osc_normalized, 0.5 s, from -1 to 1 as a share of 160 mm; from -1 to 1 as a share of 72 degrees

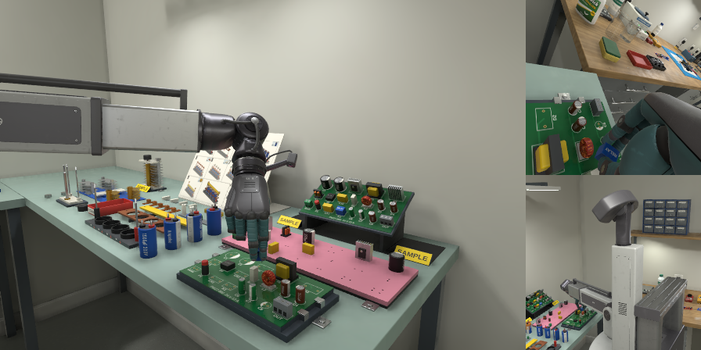R 562 -346 74, 2 0 -100, -65 -76 -1, 12, tips 15 34 121, 23 60 122, 6 60 123, -8 29 64, -17 31 57. Base. Camera 204 -771 312, 64 74 -18, 76 -65 0

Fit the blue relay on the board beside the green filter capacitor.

[-0.265, 0.147, -0.089, 0.008, -0.003, -0.535, 1.00, 0.000, 0.000, 0.000, 0.000, 0.000, 0.000, 0.000, 0.000, 0.000, 0.000, 0.000, 0.000, 0.000, 0.000, 0.000, 0.000, 0.000, 0.000]
